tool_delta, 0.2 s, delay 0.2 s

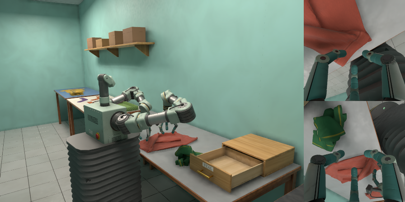R 93 494 1435, -1 99 11, -89 -5 45, 56, tips 0 -36 147, 31 18 147, -31 18 147. L -64 596 1580, -4 100 4, 41 6 -91, 46, tips 0 31 147, 27 -16 146, -27 -15 147. Base. Camera 691, 0 20 98, 100 3 0

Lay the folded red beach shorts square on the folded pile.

R495528520501502485499t500500500i499499500m501500500 L489462492496500459501t500500500i500500500m500500500 B500500500
